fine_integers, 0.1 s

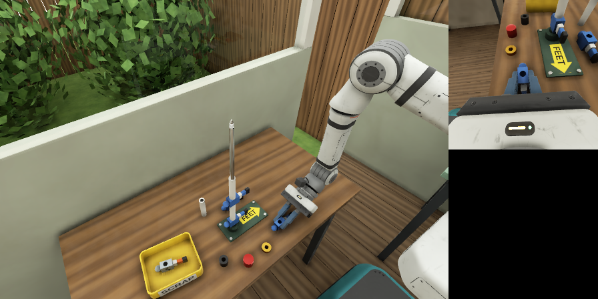R 445 280 20, -7 82 -57, 100 9 -1, 20. Camera 174 643 751, 64 -37 -68, -52 -85 -3
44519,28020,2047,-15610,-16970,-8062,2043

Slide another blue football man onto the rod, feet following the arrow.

44534,28024,3320,-15612,-16973,-8068,0
